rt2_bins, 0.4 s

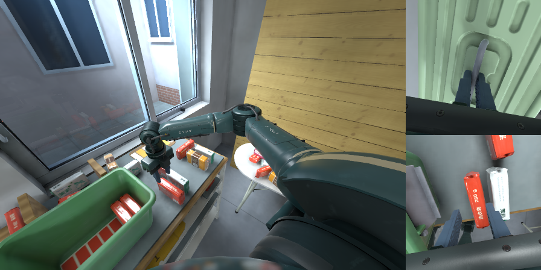R 484 -122 155, -1 0 -100, 36 -93 0, 42. L 364 501 299, 23 8 -97, -92 -32 -24, 9. Base. Camera 101 -50 610, 66 -47 -58, -58 -82 0

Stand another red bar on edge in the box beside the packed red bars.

0 117 119 98 128 128 130 159 128 128 128 128 128 128 255 128 128 128
